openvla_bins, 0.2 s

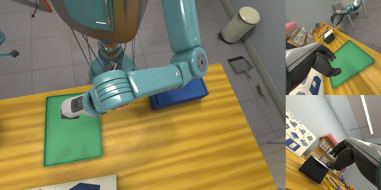R -593 -18 480, -11 99 12, 8 13 -99, 29, tips 15 25 124, 21 69 125, 4 69 125. L -187 54 456, -12 32 94, 98 -13 17, 37, tips 15 -21 124, 21 -73 125, 4 -73 125. Base. Camera 1449, 12 -32 -94

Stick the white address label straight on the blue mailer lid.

127 145 141 128 128 129 77 128 128 128 128 128 128 128 128 128 128 128 128 128 128 128 99 128 128 128 128 128 128 128 128 128 128 128 128
